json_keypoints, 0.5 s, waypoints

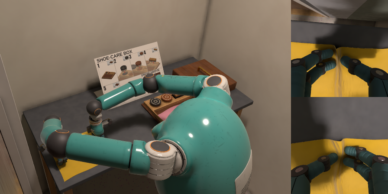R 474 58 14, -2 0 -100, -93 38 2, 10, tips 0 -11 141, 12 17 144, -12 14 143. L 551 236 15, -1 1 -100, 93 -38 -1, 10, tips 0 11 140, 12 -19 144, -12 -13 143. Base. Camera -240 786 1145, 41 -66 -63, -83 -56 5
{"right": {"points": [476.4, 57.2, 134.2, 487.3, 52.1, 13.9, 459.8, 63.3, 14.6], "thumb": [0.0, -11.4, 140.9], "index": [11.5, 17.0, 144.0], "middle": [-11.5, 13.8, 143.4]}, "left": {"points": [552.7, 235.4, 134.6, 565.0, 230.8, 14.4, 537.5, 242.0, 14.8], "thumb": [0.0, 10.5, 140.5], "index": [11.5, -19.3, 144.1], "middle": [-11.5, -13.3, 143.4]}, "base": [0.0, 0.0, 0.000]}

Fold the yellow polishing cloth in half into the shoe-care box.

{"right": {"points": [476.4, 57.0, 134.0, 485.0, 53.0, 13.9, 464.8, 61.3, 14.2], "thumb": [0.0, -9.9, 142.1], "index": [11.5, 9.6, 144.5], "middle": [-11.5, 10.1, 144.2]}, "left": {"points": [552.2, 236.1, 133.7, 576.2, 226.3, 13.5, 527.3, 246.3, 13.8], "thumb": [0.0, 24.7, 145.3], "index": [11.5, -25.6, 148.3], "middle": [-11.5, -24.3, 146.8]}, "base": [0.0, -0.1, 0.000]}
